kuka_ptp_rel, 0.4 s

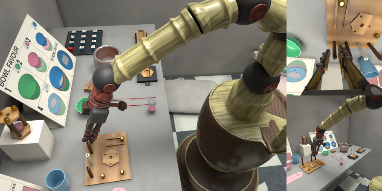R joints -11 -5 58 67 0 39 2, 687 130 73, 35 6 -93, -18 98 0, 24. Torso joints 38. Camera 520 569 801, -5 -64 -77, -100 8 0

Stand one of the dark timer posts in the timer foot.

PTP_REL {A1 -0.03, A2 0.09, A3 -0.04, A4 -0.05, A5 -0.13, A6 0.09, A7 0.10}
GRIP(0.4)
